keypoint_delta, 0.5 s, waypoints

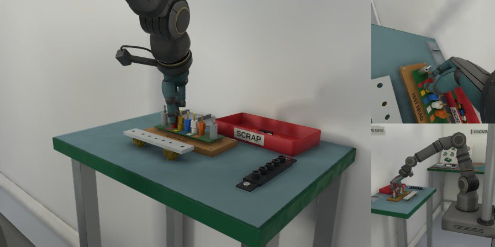R -21 164 630, 0 100 -1, 22 1 98, 5, tips 14 27 104, 14 51 106, 6 38 52. Base. Camera 206, 0 27 96, 100 0 0

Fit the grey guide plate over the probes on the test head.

R500471501499500492502500507t499495500i499507500m500499508 B500500500
